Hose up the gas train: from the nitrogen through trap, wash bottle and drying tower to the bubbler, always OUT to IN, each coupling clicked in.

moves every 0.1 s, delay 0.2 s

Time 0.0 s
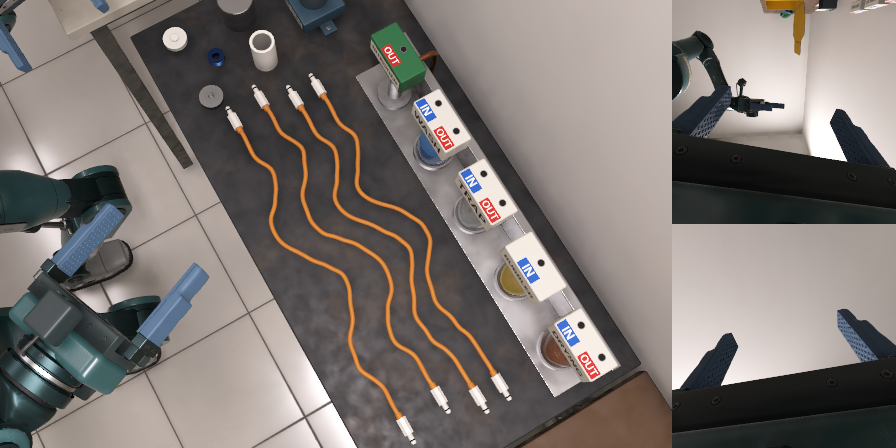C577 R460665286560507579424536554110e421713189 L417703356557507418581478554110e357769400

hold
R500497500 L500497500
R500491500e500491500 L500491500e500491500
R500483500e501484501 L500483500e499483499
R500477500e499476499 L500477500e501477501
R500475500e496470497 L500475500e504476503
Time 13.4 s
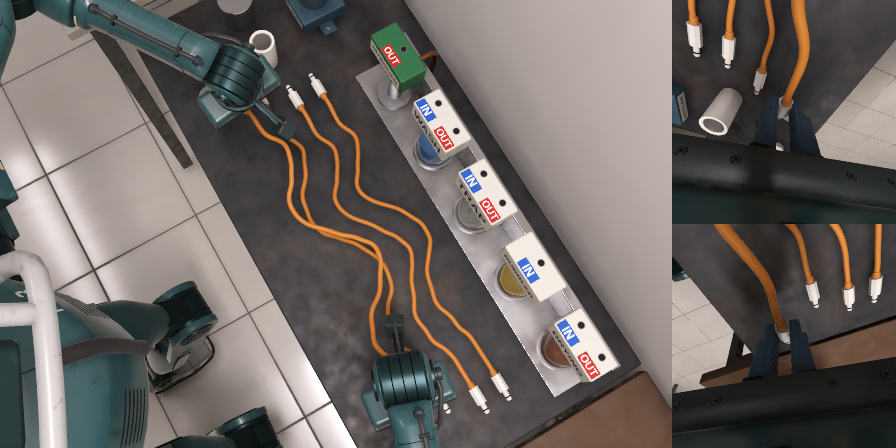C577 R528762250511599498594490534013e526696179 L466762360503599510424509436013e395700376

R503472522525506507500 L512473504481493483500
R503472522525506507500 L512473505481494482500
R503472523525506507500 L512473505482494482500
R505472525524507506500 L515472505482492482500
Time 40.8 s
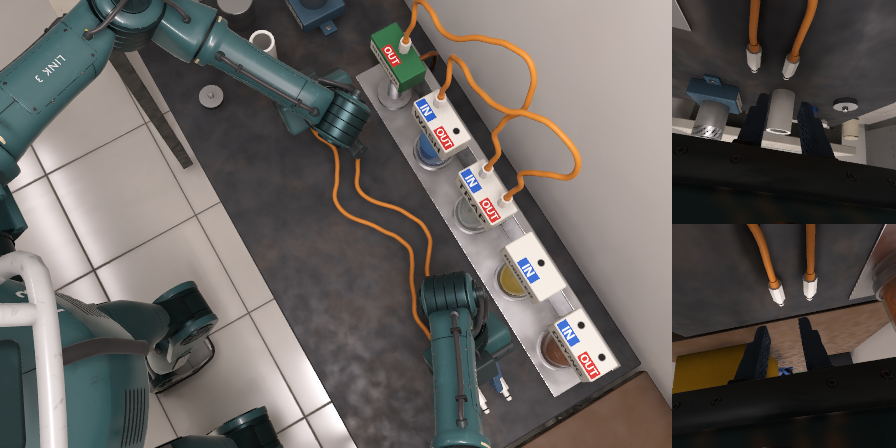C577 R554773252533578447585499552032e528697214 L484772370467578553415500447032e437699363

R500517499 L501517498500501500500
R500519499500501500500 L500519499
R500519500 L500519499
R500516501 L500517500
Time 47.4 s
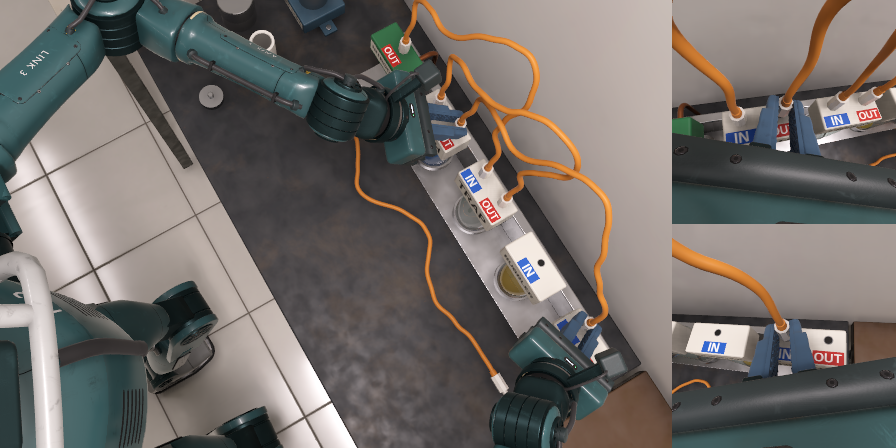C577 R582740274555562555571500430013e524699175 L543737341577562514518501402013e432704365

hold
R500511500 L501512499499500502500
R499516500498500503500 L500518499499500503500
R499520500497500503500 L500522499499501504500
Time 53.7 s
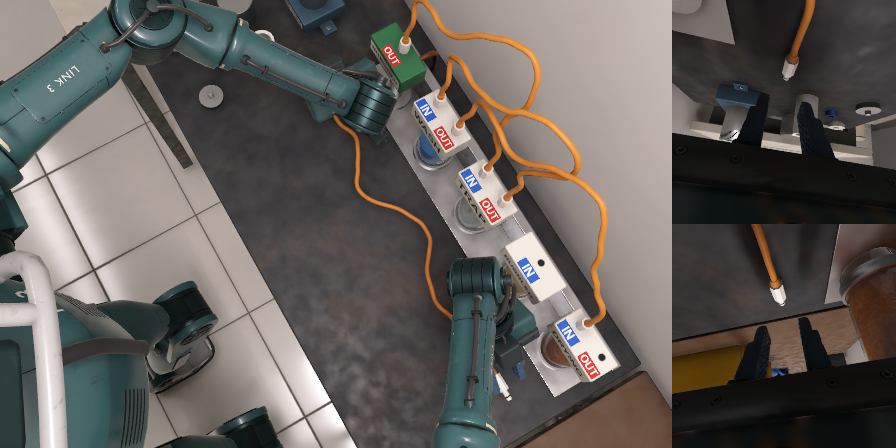C577 R562773256532578446586499550032e526699221 L494773374469578554414500449032e444699358

R501520500 L500520500501499500500
R501520500e495509506 L500519499
R500517500e496507507 L500516500
R499514500 L500514500
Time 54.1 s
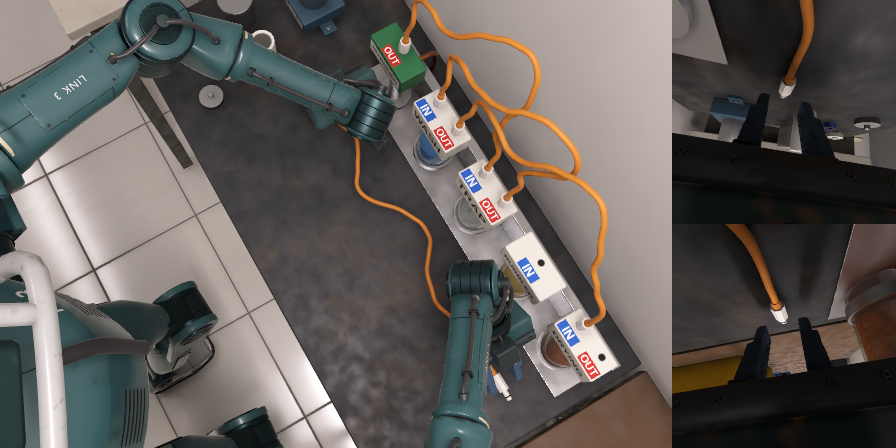C577 R562782256532578445587500550032e524704224 L494781374467578554414500448032e445704355

R499511500 L500511500
R500506500 L500507500
hold
R501503500
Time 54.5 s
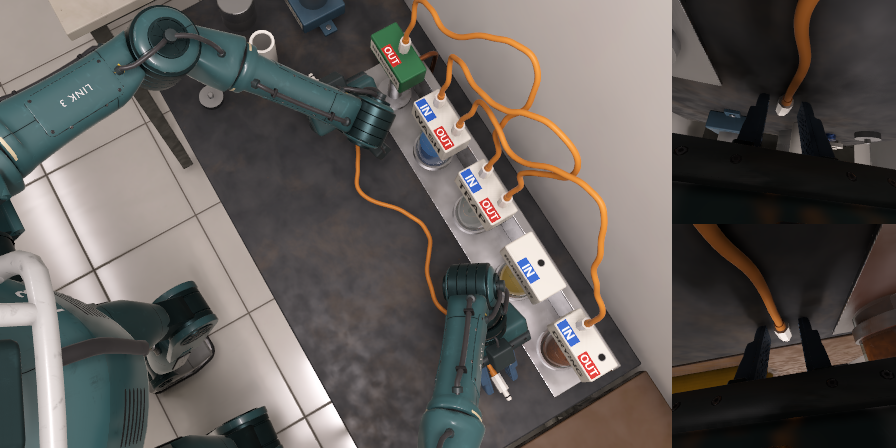C577 R562786256532577445587499550032e523706225 L493785374468578554415500448032e446707353

hold
hold
R501503500501500501468 L500501500500500500468
hold
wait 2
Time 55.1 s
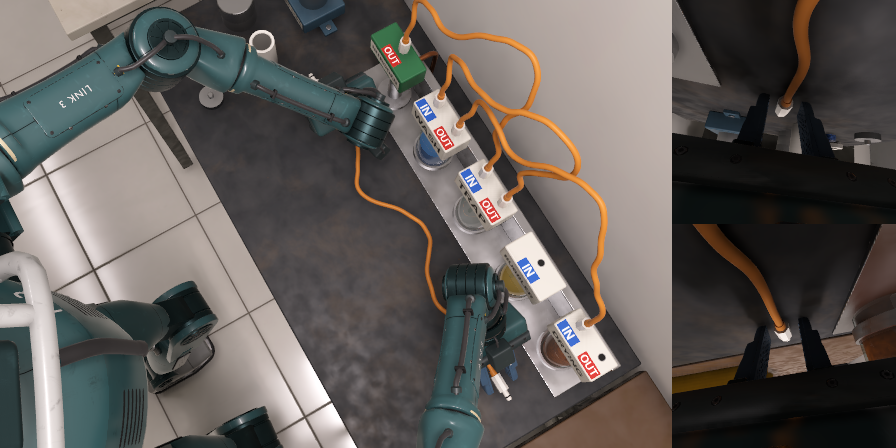C577 R563786256532578446587499550027e523706225 L494785374468578554414501448024e446707353

hold
hold
hold
hold
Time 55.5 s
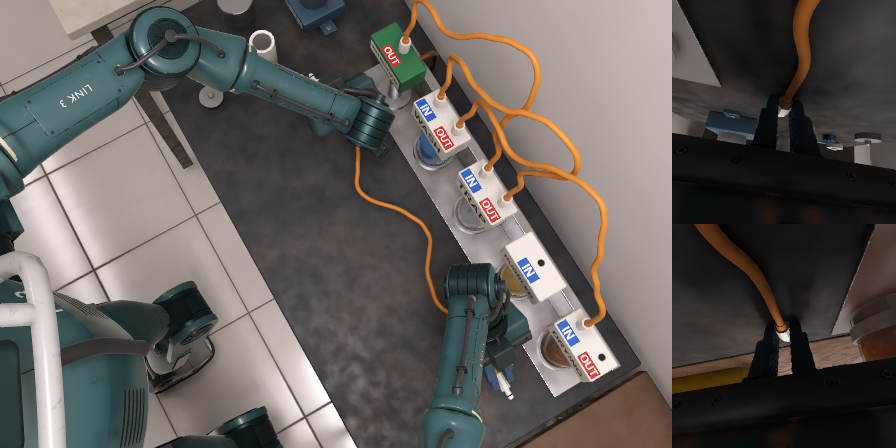C577 R563786257532578446587499550013e523706225 L493785374468578554414501448013e446707353

R498493500501501500500 L497493497496499497500e493489511
R497480501502502501500 L494483493492497493500
R498463504504502501500 L491471489487495489500
R497454505508503501500 L490464485484495486500
R496457504514506501500 L494463482482494483500
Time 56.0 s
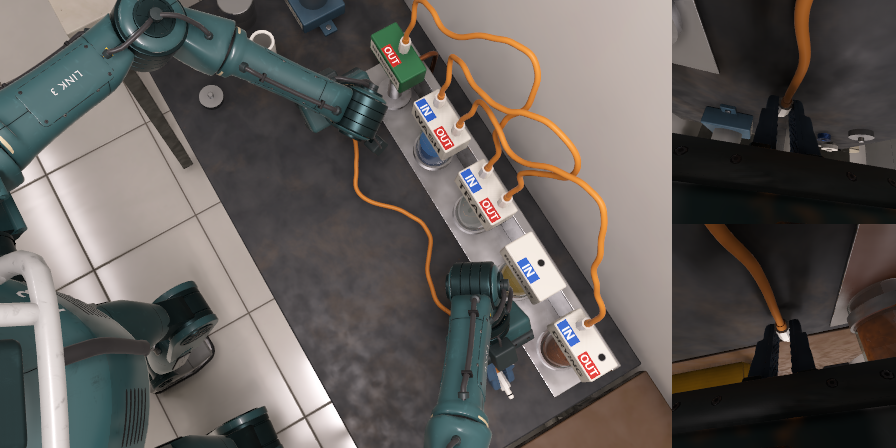C577 R562775258530581449588498548013e525701221 L491776370476588542417504444013e439700362

R496464503519509502500e509476462 L499466479482493483500
R496471502523510503500e507480460 L503471479482494484500
R496474503524510503500e503488456 L505474480483495484500
R496478502524510503500e500495457 L506477481484495485500
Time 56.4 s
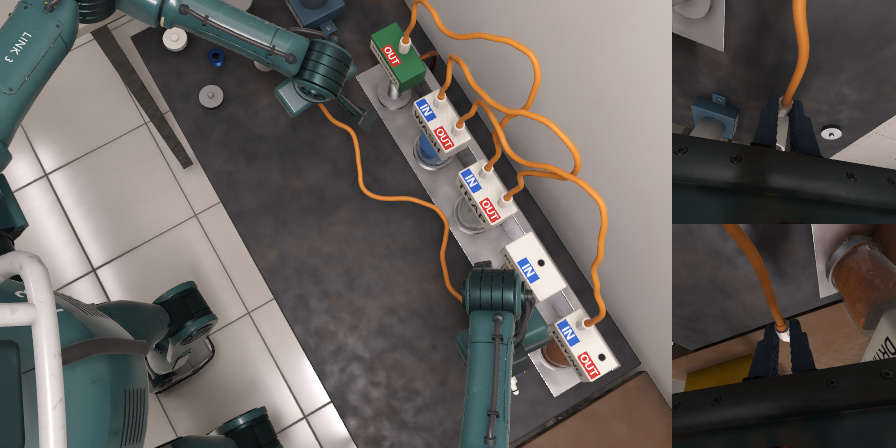C577 R560761259523592468593489536013e529691206 L490763363495598520423508437013e423693372

R496479502524510502500e497497457 L507478481485495486500
R497481502524510502500e495498459 L508480481485495486500
R497482502525510503500e493500461 L508480482486495486500
R498481502525510503500 L508480482486495486500
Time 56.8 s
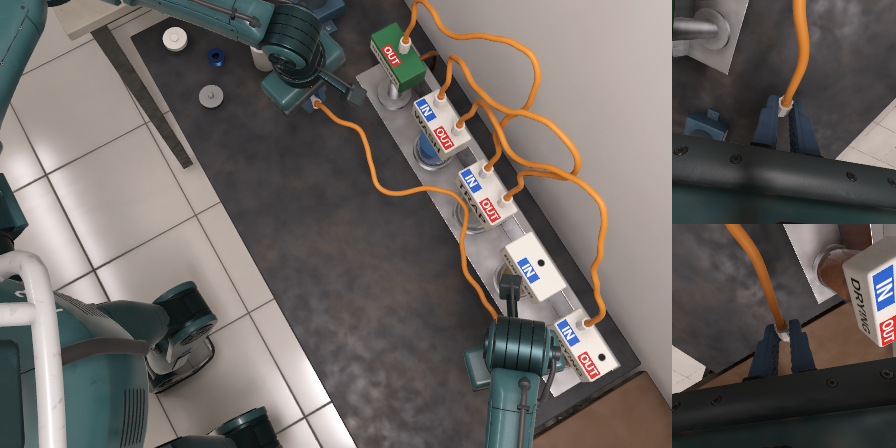C577 R558751260517598504597483514013e529689188 L493752354519598495431510428013e412692375

R498480502524510502500 L510479481486495486500
R500480502524510502500 L513479479486495487500
R502480502524511502500 L516479477487495487500
R505480502523513502500 L522478474487494486500e498501500
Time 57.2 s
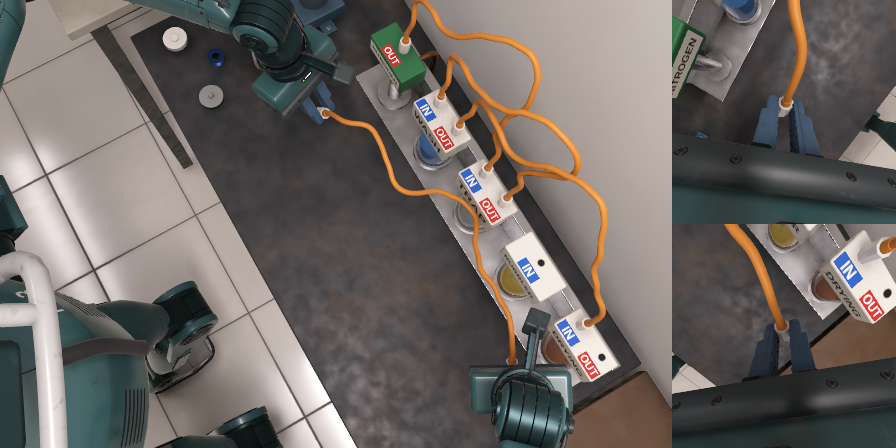C577 R558742261517591537599485493013e524690172 L498743345539590478438508422013e405693376

R508480502522514501500 L528478470487493486500e506501499
R511481501521514500500 L536479466489491488500
R514482501518515500500 L542481463491491489500
R518485501514515500500 L545484462493491491500
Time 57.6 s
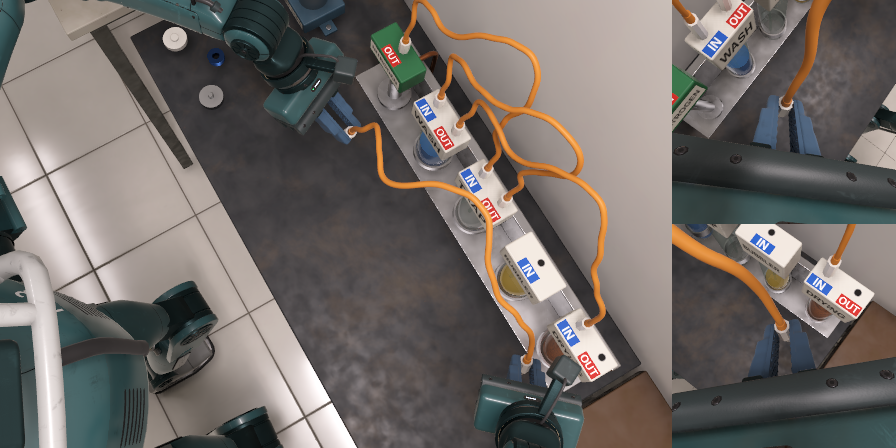C577 R561734261524578558596491472013e518691160 L509734334556577470448505415013e408694376

R519489501510514499500 L546488464495491493500
R520492500506513499500 L548490465497491495500
R520493500504512499500 L549491465498492496500e550499476
R520494501503512499500 L549493466499492497500
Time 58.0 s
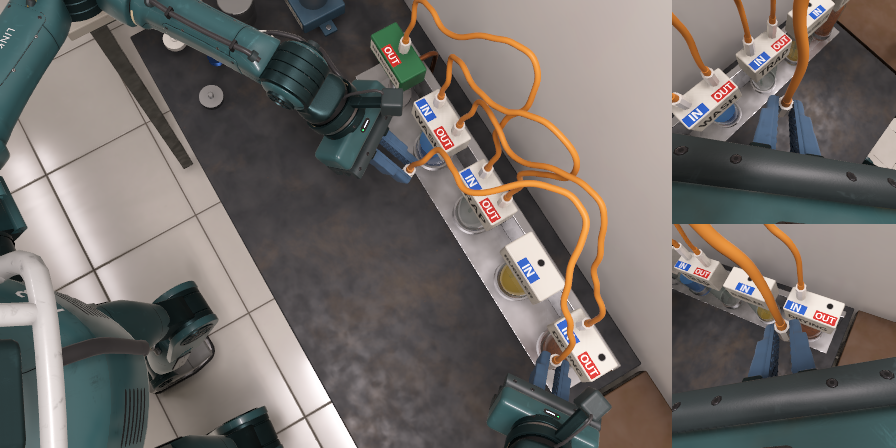C577 R569729262538568563587497451013e517691159 L529728318567569471459502409013e426697370

R520495501503512499500 L548494467500492497500
R520496501502512500500 L547494468500491497500
R519497500502511500500 L545495470499492498500
R516498500502509499500 L537497476499493498500
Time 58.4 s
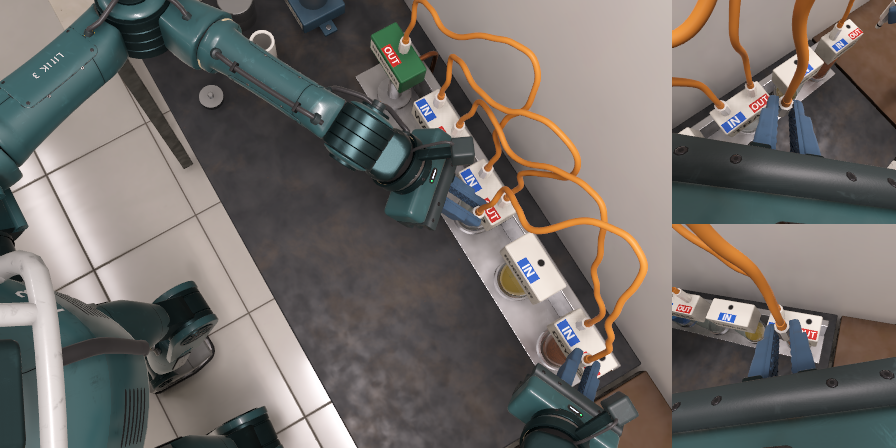C577 R578727262549565558577499436013e519692162 L550725304573565478471501404013e447696356

R512499501501508499500e504499507 L529499482500495498500e523497472
R511501501501507500500 L525500487500495498500e519496475
R511504502501506500500 L523503489500496499500
R512510503501505500500 L518509495500496499500
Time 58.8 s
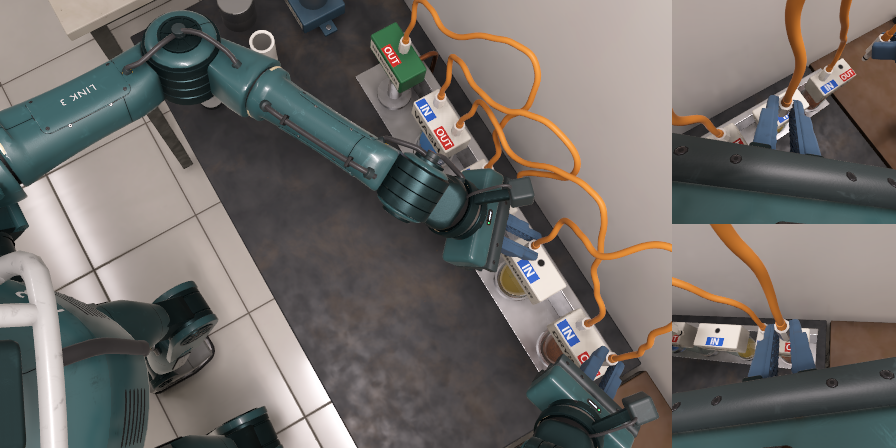C577 R584727263557563553568500427013e521692165 L565725294576563484480500402013e458695343

R510513504500504500500 L512514502
R505510503 L505510504500498500500
R501504501500501499500 L501504502
hold
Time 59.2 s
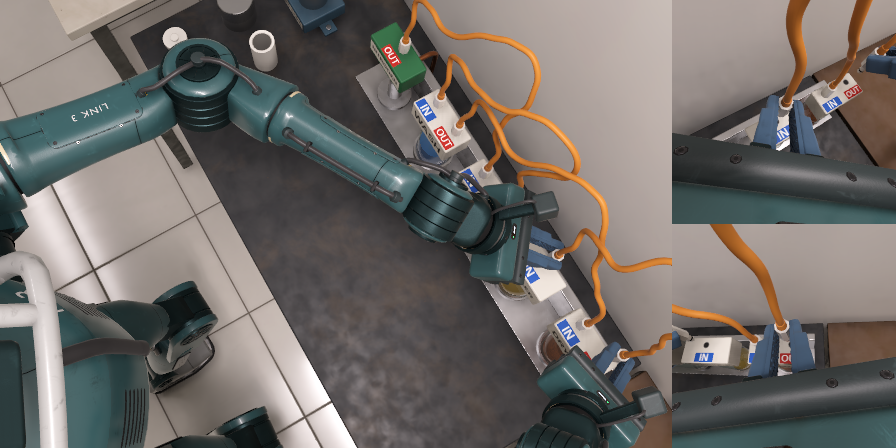C577 R588731264559563550564500423013e522695169 L570729294577563486483499401013e462697337

R500499500500500500500
hold
hold
hold
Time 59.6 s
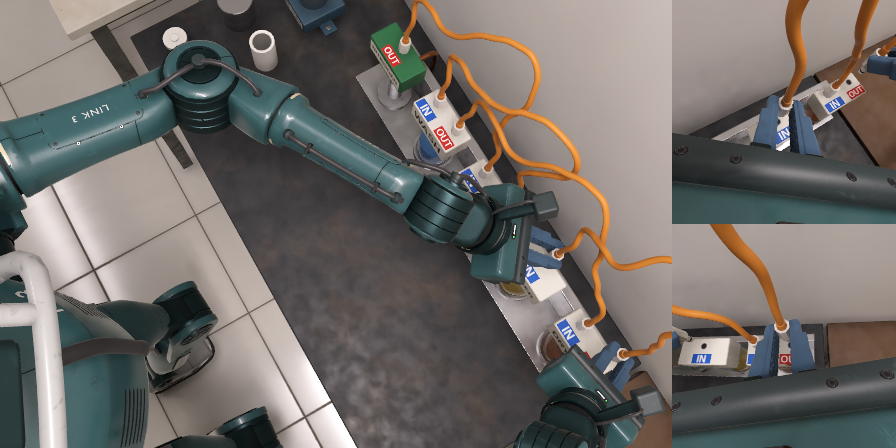C577 R588731264560563550564500423013e522695169 L570729294576563487483500401013e462697337

R500504500 L500503500
R500508500 L499506500501501500500
R500511499 L498509499
R500513499 L498511499
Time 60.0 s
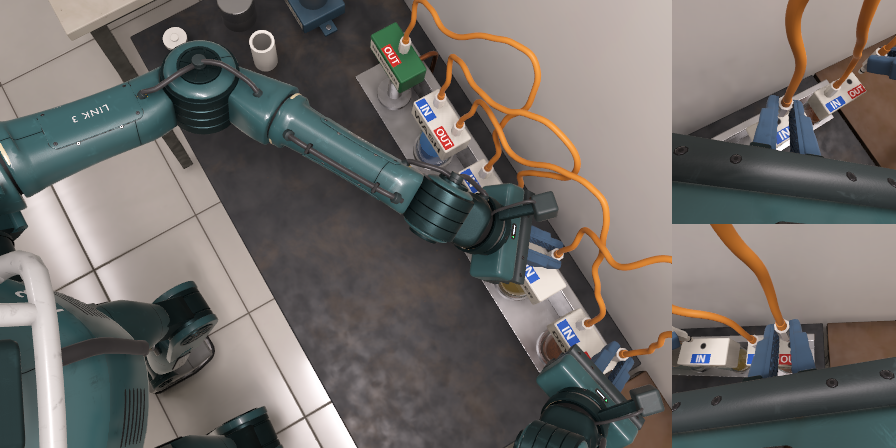C577 R588733264560563550564500423013e522695169 L569731294576563487483500402013e461698337

R500512500 L499511500
R500510500 L500510500
R499510500499500501500 L500509500
R500510500 L499509499500500501500
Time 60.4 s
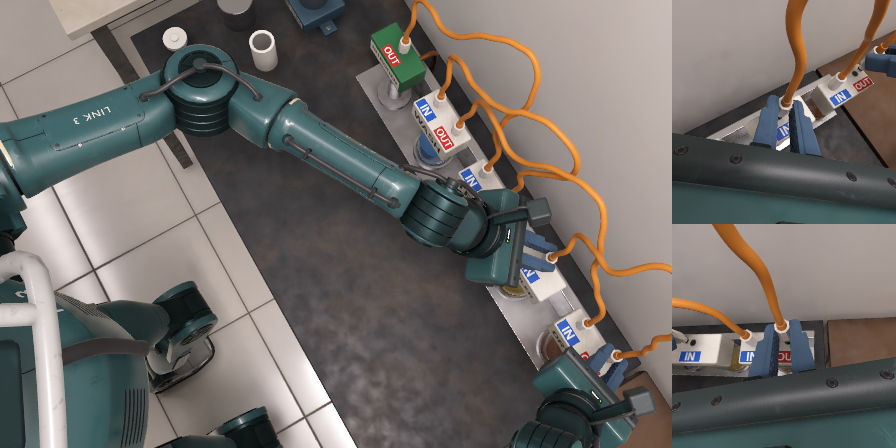C577 R588737264560563550564500423013e522697169 L569735294576563487483500402013e461700337

R500508500 L499508500
R500508499 L500507499
L499506499
hold
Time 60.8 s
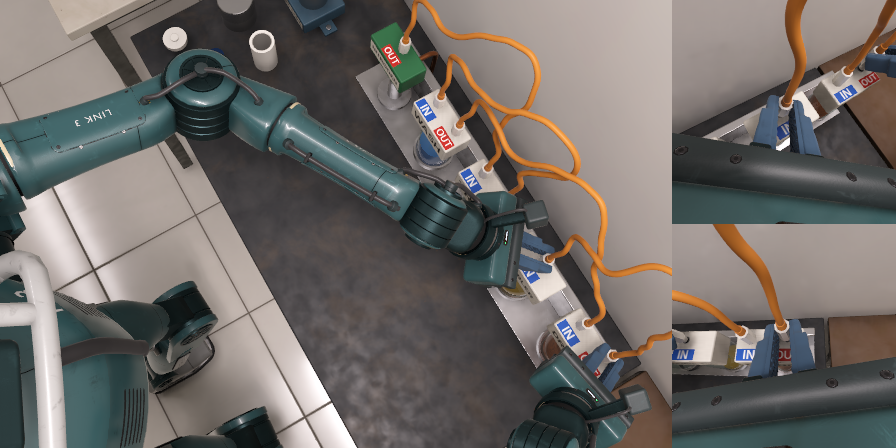C577 R588740264560563550564500423013e522698169 L569737294577563487483501401013e461702336

hold
R500512499498500502500 L499511500500500503500
R500517499498500503500 L499517500
R499522499497500504500 L499521500500500504500
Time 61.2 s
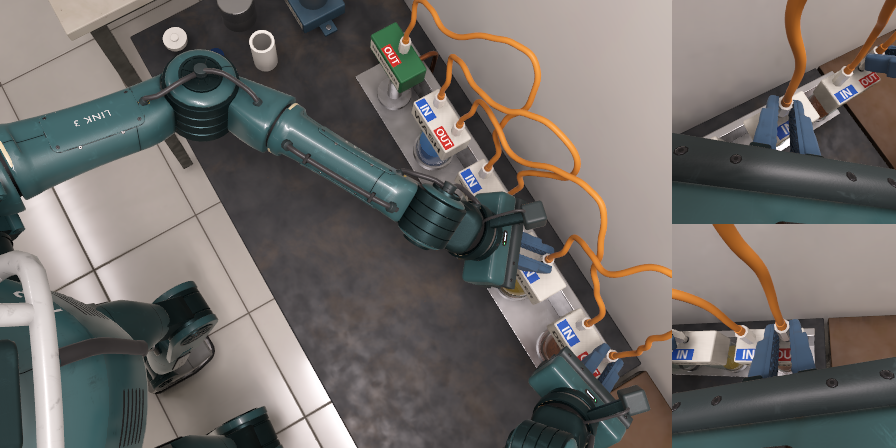C577 R588740264560563550564500423013e522699170 L569738294577563487483501401013e461702336

R499523499 L498522499501500505500
R499528499496500505500 L498527500501500507500
R499531499 L498531500
R499534498 L498534500501500508500
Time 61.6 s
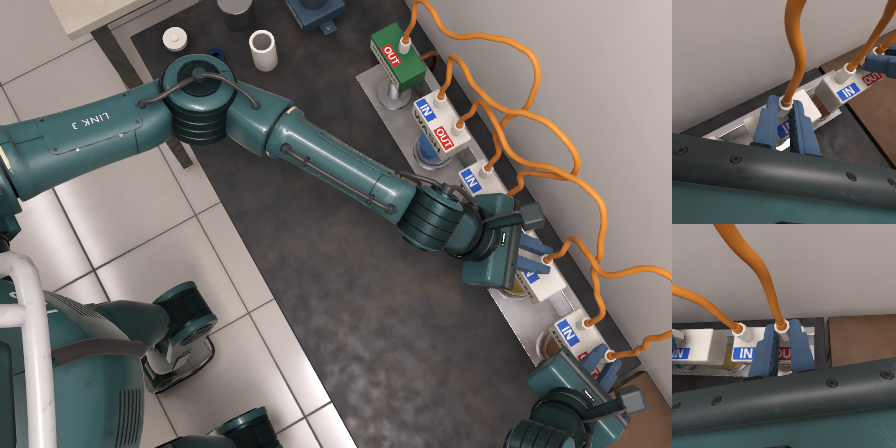C577 R588741264560562550564500423013e522700170 L569739294577562487483501401013e461703335

R499532498496500506500e502502505 L498535500501500509500
R499533498 L498535499
hold
L498533499
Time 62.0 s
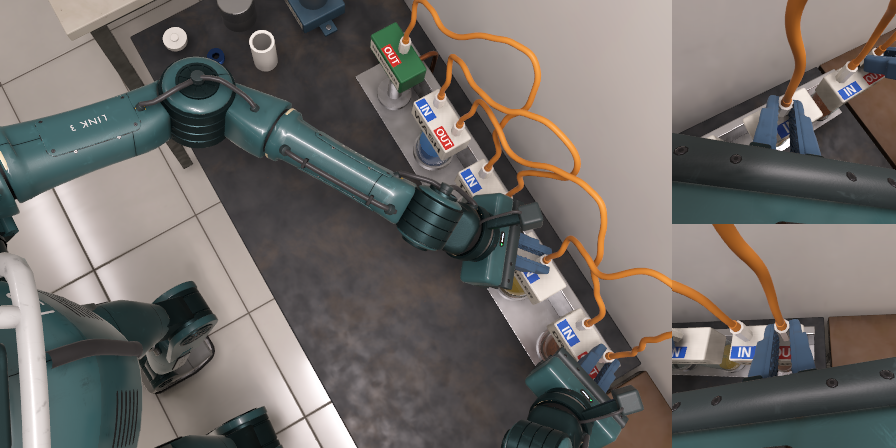C577 R588743264560562550564499424013e522699170 L569740294577562487483501401013e461704335

hold
R499531499 L498531499
R499525499496500507500 L498524499501500507500e502500497
R500517499497500505500 L499516499501500505500
R500509499498500504500 L499509499501500503500
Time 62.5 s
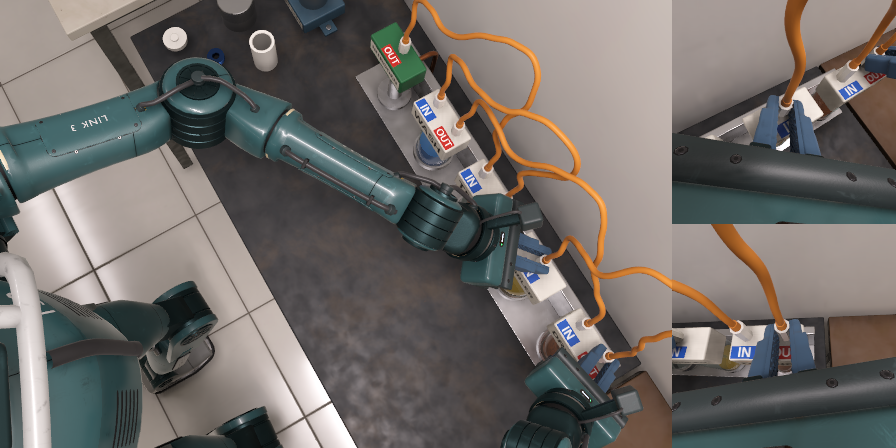C577 R588743264560562550564499424013e522699170 L569740294577562487483501401013e461704336

R500503500499500502500 L500502499500500502500
R501499500500501501500 L500499499500500501500
R501497500 L500496499500500500500
R501496500
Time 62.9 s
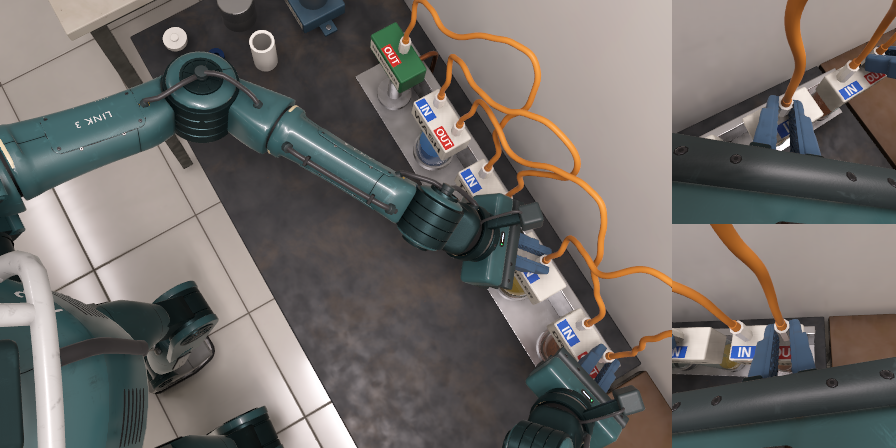C577 R588743264560562550565500424013e522699169 L569740294577563487483500401013e461703337

hold
hold
R500496500501500499500
hold
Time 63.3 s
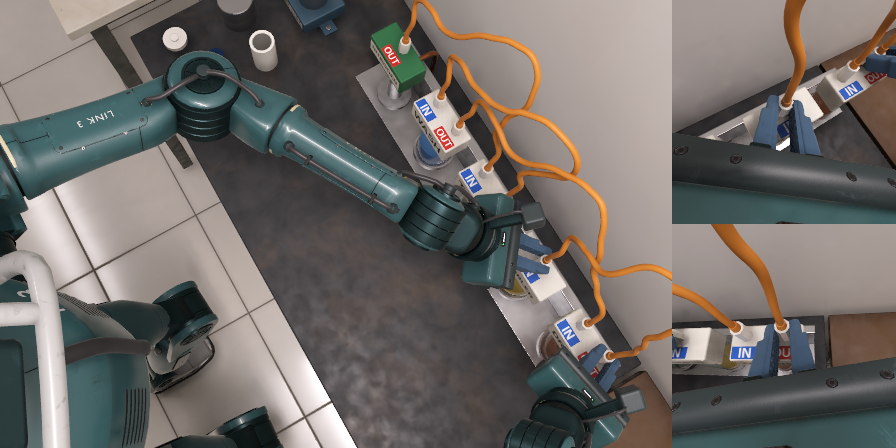C577 R588743264559563550564500423013e522699170 L569740294576563487483500401013e461703336

R500497500501500499516 L500497499500501498516
R500499500 L500498499
R499504499 L499502500
L499506501
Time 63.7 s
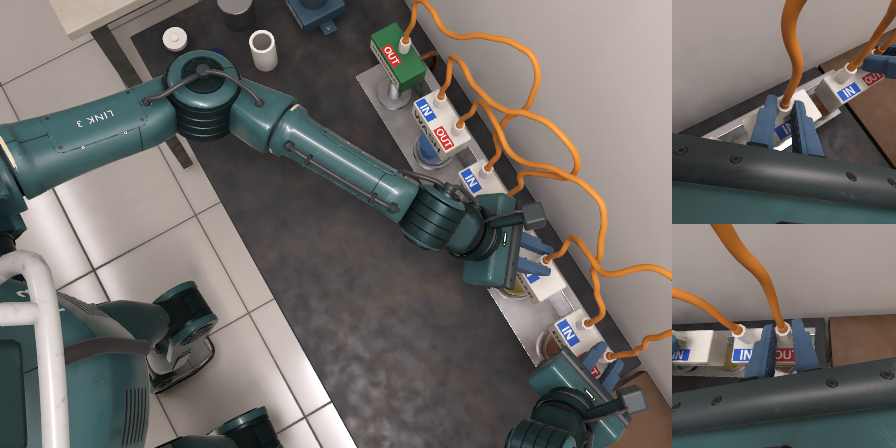C577 R588741264560562550564500423028e522699169 L569739294577562486482500402026e461702336

hold
hold
hold
hold
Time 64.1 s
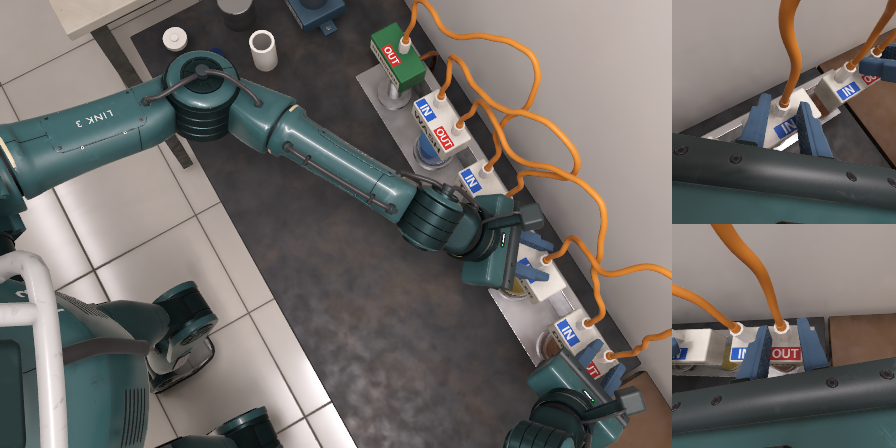C577 R588742264560562550564500423029e522699169 L569740294577562486482500402029e460703337

hold
L500501500
L500502500
hold
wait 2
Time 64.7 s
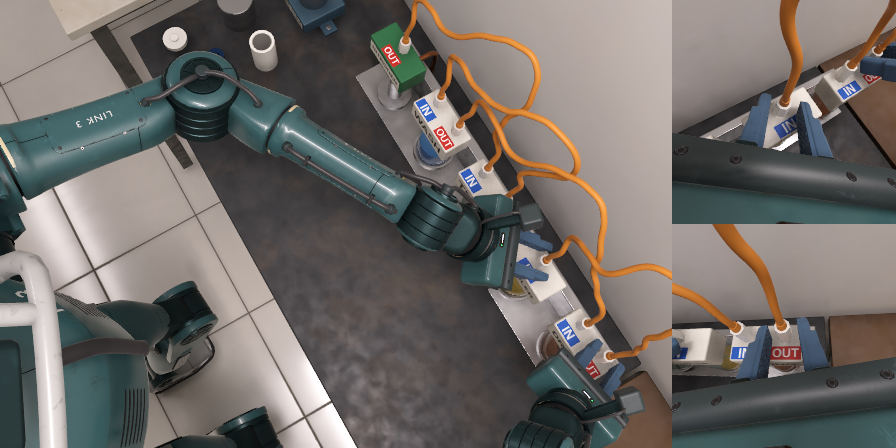C577 R588742264560562550564500423029e522699169 L569740294577562486482500402029e460703337

R495498495 L493498501
R488494490500500500503 L484494503500500501503
R479489488 L474489506
R471485490500500500509 L468485507500500500509
R466482496 L464481509e479494530
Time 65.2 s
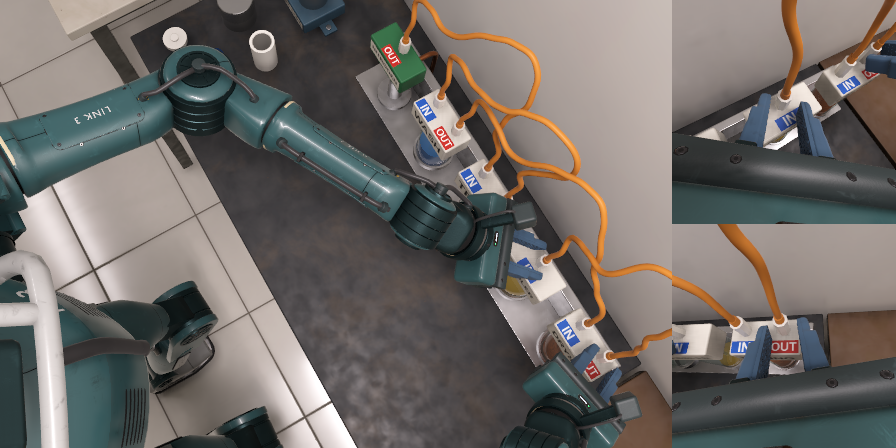C577 R584741261560562550564500423032e520698165 L564739295577563487482500402032e457703342

R463479503500500500506 L462478510499499500506e478490530
R464478508 L463478510
R467480509499500500503 L467481509500500500503
R475485507 L476485507
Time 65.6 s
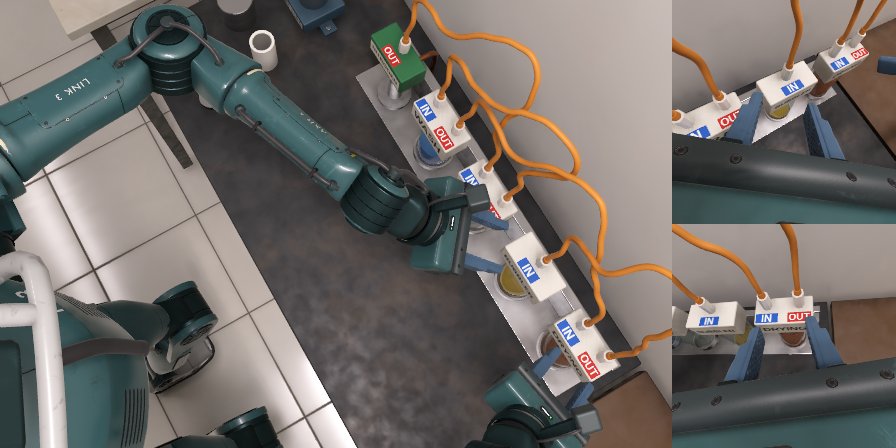C577 R567731260560562550564500423047e517696160 L547729299577562487483500401047e447700355

R484490505e502495501 L484490505
R493495503 L492495502
R498499501
L500500500
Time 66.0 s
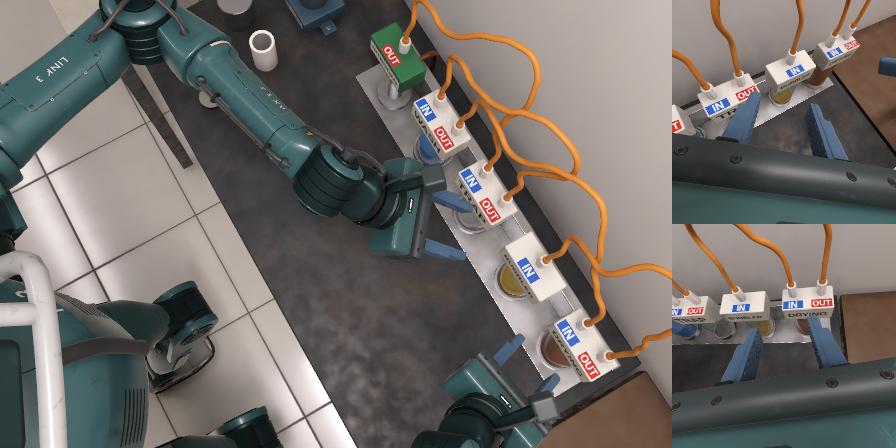C577 R560726263560562550564500423050e518694161 L539724301577562487483501401050e442698360

hold
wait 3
L500499500
hold
hold
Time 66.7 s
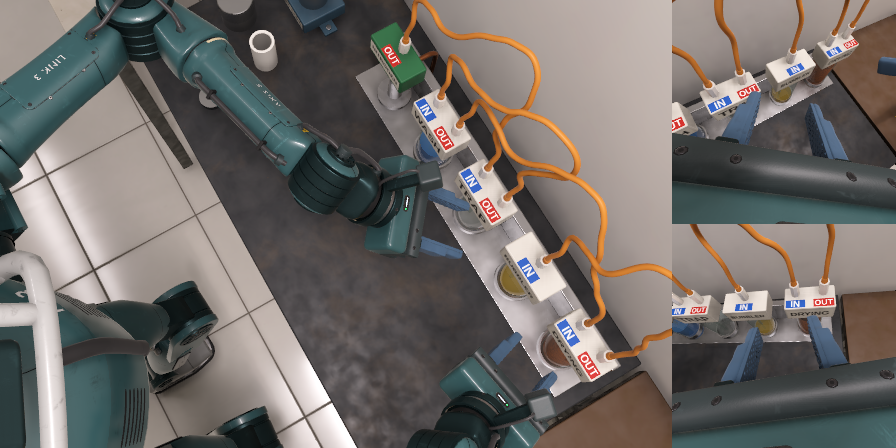C577 R560726263560562550564500423050e518694161 L539724301577562487483501401050e442698360

hold
hold
hold
hold
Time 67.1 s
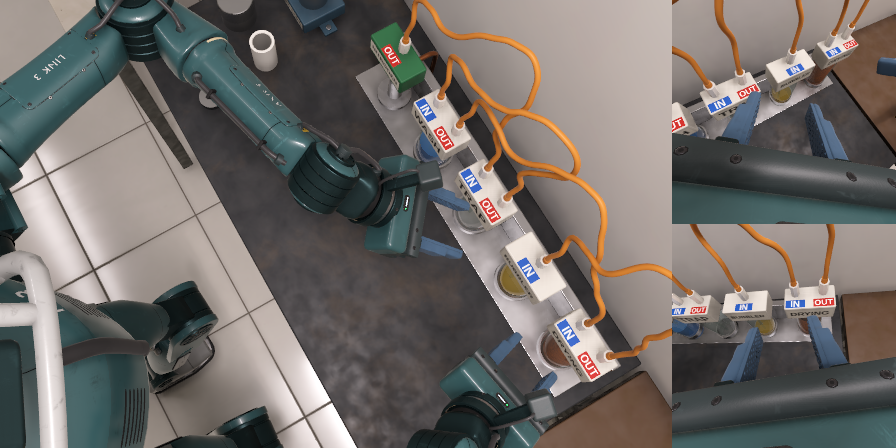C577 R560726263560562550564500423050e518694161 L539724301577562487483501402050e442698360

hold
hold
hold
hold
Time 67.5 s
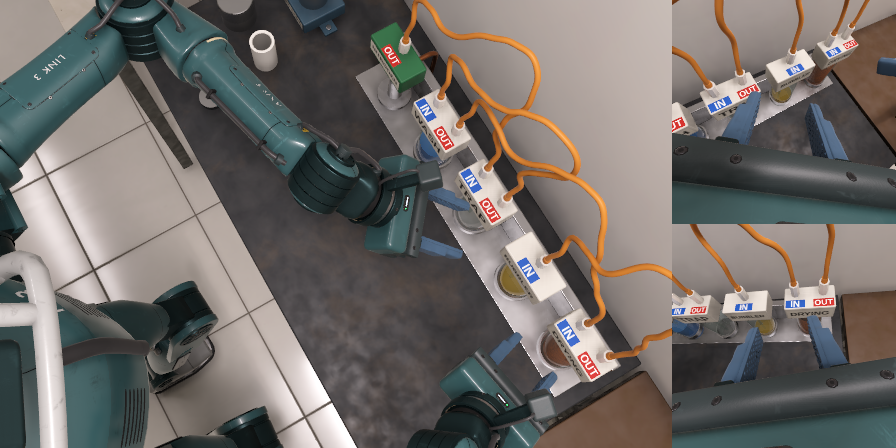C577 R560726263560562550564500423050e518694161 L539724301577562487483501402050e442698360

done
